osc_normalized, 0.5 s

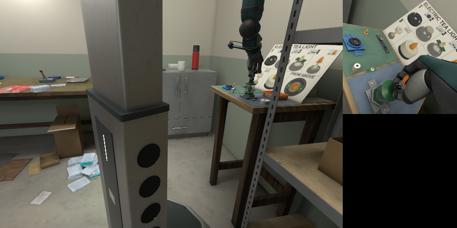R 565 2 904, 0 0 -100, 100 -3 0, 4, tips 9 34 124, 22 60 126, 6 45 77. Base. Camera -270 -431 1034, 58 73 -36, 79 -61 2

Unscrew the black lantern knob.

[0.000, 0.000, 0.000, 0.000, 0.000, 0.000, 0.99, -0.064, -0.075, 0.018, 0.052, 0.072, 0.024, 0.000, 0.000, 0.000, 0.000, 0.000, 0.000]
